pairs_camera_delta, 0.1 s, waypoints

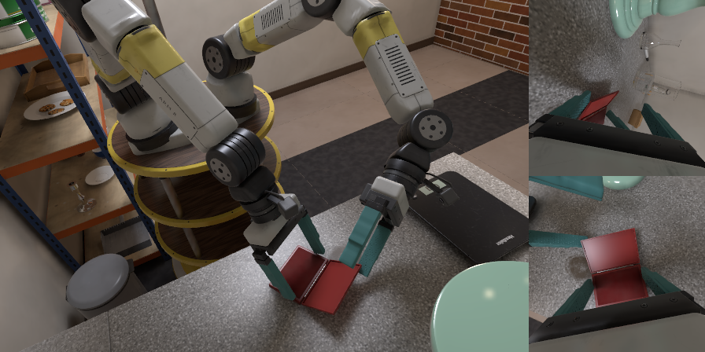R 75 179 628, 46 81 37, -58 59 -56, 103. L 158 150 558, -49 86 -12, -44 -36 -82, 110. Camera 578, -13 -75 -65

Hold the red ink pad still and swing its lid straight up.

R: position x=+0 y=+2 z=+3 rotation rx=-0.1 ry=-0.1 rz=-0.1 grip=+1 | L: position x=-11 y=-14 z=-5 rotation rx=+0.2 ry=+0.3 rz=-0.1
